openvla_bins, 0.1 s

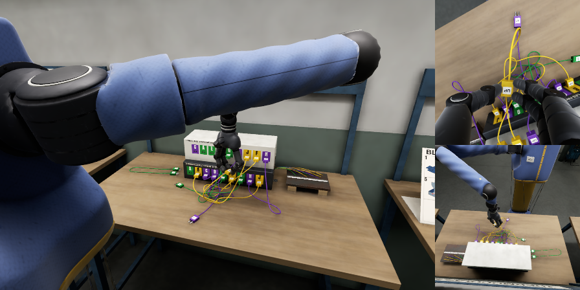R 50 102 1032, 3 91 42, -71 -28 65, 18, tips 0 -21 175, 15 20 177, -15 19 177. Base. Camera 667, -2 -92 -38

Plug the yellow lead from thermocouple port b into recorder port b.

119 117 144 128 108 120 6 128 128 128 128 128 128 128 128 128 128 128 128
